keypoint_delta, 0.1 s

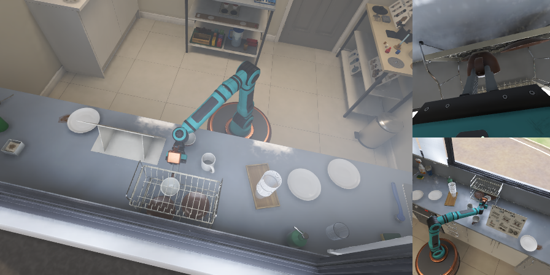R -104 1226 487, -14 36 -92, 99 0 -15, 16. Base. Camera 1329, 5 86 51, 100 -6 0

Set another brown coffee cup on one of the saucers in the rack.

R516461491534498492503498500 B500500500
